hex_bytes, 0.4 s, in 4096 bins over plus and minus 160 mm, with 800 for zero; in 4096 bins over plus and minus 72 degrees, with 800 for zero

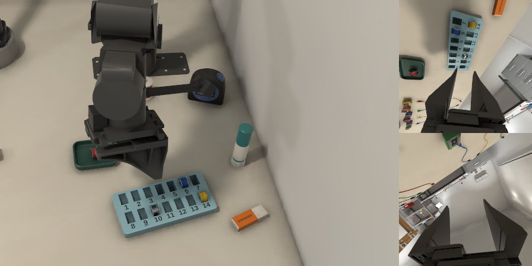R -619 611 512, 23 20 -95, 93 -33 15, 75. L -10 630 482, 3 96 -29, 36 -28 -89, 35. Camera 733, 7 75 66, 100 -9 0

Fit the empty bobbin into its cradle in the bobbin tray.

done
